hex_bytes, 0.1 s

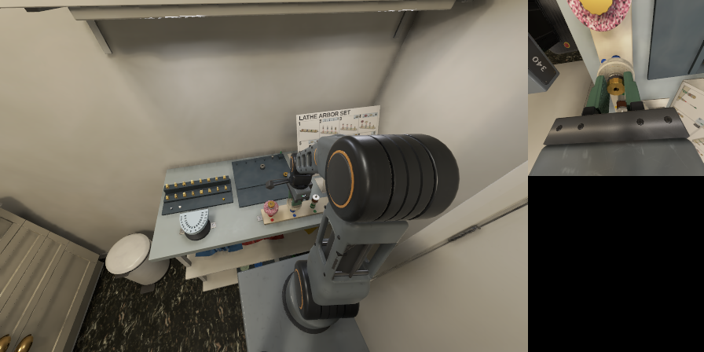R 120 564 386, 0 100 0, -25 0 97, 26. Base. Camera 664, 0 75 67, 100 0 0

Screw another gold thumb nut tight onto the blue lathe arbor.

8008008007FA7FCAABFFF800800800
